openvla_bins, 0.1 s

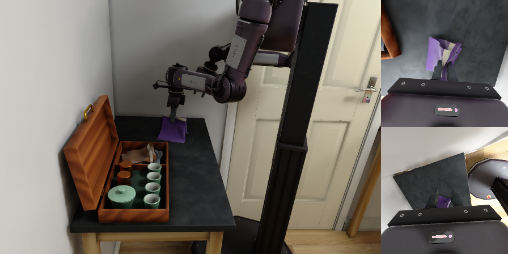R 43 -166 1423, -37 83 42, 92 39 4, 30. L -80 -39 1313, -12 90 43, 11 -41 90, 12. Base. Camera 600, 6 -91 -41

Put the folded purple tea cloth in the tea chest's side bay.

128 128 128 128 128 128 70 126 124 124 129 126 129 15 128 128 128
